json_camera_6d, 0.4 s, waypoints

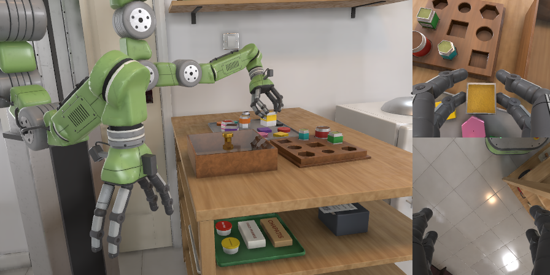R -124 154 583, 4 96 26, 49 -25 83, 126, tips 18 -74 147, 18 74 147, -18 74 147, -18 -74 147. L 244 -98 1251, 27 92 -29, -92 15 -38, 37, tips 18 27 147, 18 -26 146, -18 -27 147, -18 28 147. Base. Camera 1226, -4 -96 -27
{"right": {"position": [-0.124, 0.154, 0.583], "rotation": [-0.870, -0.095, 0.483, 0.490, -0.251, 0.835], "gripper": 0.126, "thumb": [0.018, -0.074, 0.147], "index": [0.018, 0.074, 0.147], "middle": [-0.018, 0.074, 0.147], "ring": [-0.018, -0.074, 0.147]}, "left": {"position": [0.244, -0.098, 1.251], "rotation": [0.304, -0.364, -0.880, -0.915, 0.146, -0.376], "gripper": 0.037, "thumb": [0.018, 0.027, 0.147], "index": [0.018, -0.026, 0.146], "middle": [-0.018, -0.027, 0.147], "ring": [-0.018, 0.028, 0.147]}, "base": [0.000, 0.000, 0.000]}

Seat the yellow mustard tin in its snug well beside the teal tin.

{"right": {"position": [-0.124, 0.154, 0.583], "rotation": [-0.866, -0.098, 0.491, 0.498, -0.255, 0.829], "gripper": 0.126, "thumb": [0.018, -0.074, 0.147], "index": [0.018, 0.074, 0.147], "middle": [-0.018, 0.074, 0.147], "ring": [-0.018, -0.074, 0.147]}, "left": {"position": [0.280, -0.083, 1.183], "rotation": [0.176, -0.349, -0.921, -0.968, 0.111, -0.227], "gripper": 0.037, "thumb": [0.018, 0.027, 0.147], "index": [0.018, -0.026, 0.146], "middle": [-0.018, -0.023, 0.146], "ring": [-0.018, 0.022, 0.146]}, "base": [0.000, 0.000, -0.001]}
